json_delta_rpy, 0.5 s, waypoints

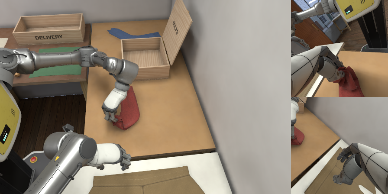R 541 -200 976, 0 0 -100, 99 17 0, 54, tips 13 16 134, 25 85 136, 7 86 135, -11 86 131. L 528 64 884, -4 -11 -99, 61 78 -11, 4, tips 16 -36 135, 26 -56 136, 7 -57 136, -11 -51 131. Base. Camera 621 -522 1697, 7 65 -76, 100 -9 1

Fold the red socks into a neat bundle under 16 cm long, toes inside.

{"right": {"position": {"x": 0.3, "y": 0.5, "z": 0.2}, "grip": 0.51, "thumb": {"thumb_x": -0.1, "thumb_y": -0.3, "thumb_z": 0.0}, "index": {"index_x": 0.0, "index_y": 0.2, "index_z": 0.0}, "ring": {"ring_x": 0.0, "ring_y": 0.2, "ring_z": 0.0}}, "left": {"position": {"x": 40.9, "y": 77.4, "z": 6.8}, "rotation": {"roll": -6.7, "pitch": 4.9, "yaw": 15.1}, "grip": 0.00, "thumb": {"thumb_x": 1.9, "thumb_y": -17.3, "thumb_z": -5.2}, "index": {"index_x": -3.2, "index_y": 11.3, "index_z": -4.5}, "middle": {"middle_x": -0.7, "middle_y": 6.2, "middle_z": -3.0}, "ring": {"ring_x": 0.0, "ring_y": 0.2, "ring_z": -0.1}}}
